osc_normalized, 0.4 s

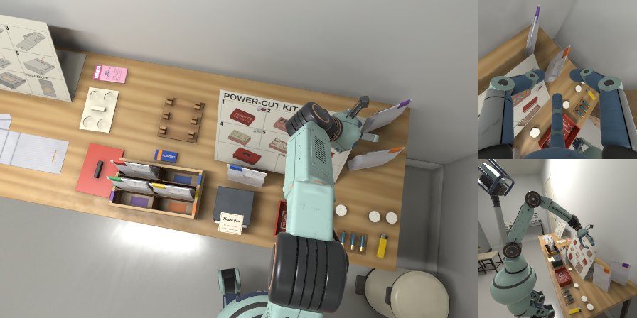R 487 -285 307, 7 -70 -71, -99 -11 1, 42, tips 0 -29 147, 25 15 147, -25 14 146. Base. Camera 242 54 1222, 21 -1 -98, -6 -100 0

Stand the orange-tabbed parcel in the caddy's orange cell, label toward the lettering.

[0.000, 0.000, 0.000, 0.000, 0.000, 0.000, 0.41, 0.000, 0.000, 0.000, 0.000, 0.000, 0.000, 0.000, 0.000, 0.000, -0.095, -0.285, 0.000]
